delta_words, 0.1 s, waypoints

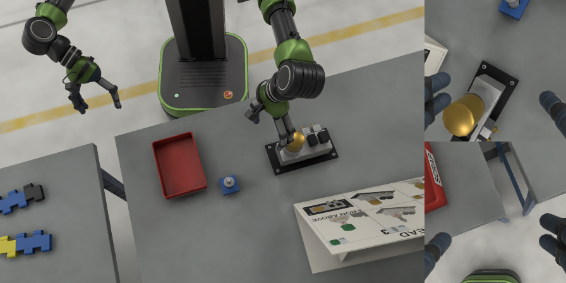R -382 900 439, 12 88 -46, -99 13 0, 89, tips 0 -54 146, 12 52 147, -12 52 147. L 94 868 335, 0 94 -33, -59 27 76, 89, tips 0 54 146, 12 -52 147, -12 -52 147. Base. Camera 1044, -6 94 34, 100 6 0

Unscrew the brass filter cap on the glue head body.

R right 36 up 52 away 30 tipnear 7 cw 16 tipleft 7 close 35t500519500i500481500m500481500 L right 24 up 18 near 5 tipaway 2 ccw 18 tipright 6 close 28t500484499i500513500m500513500
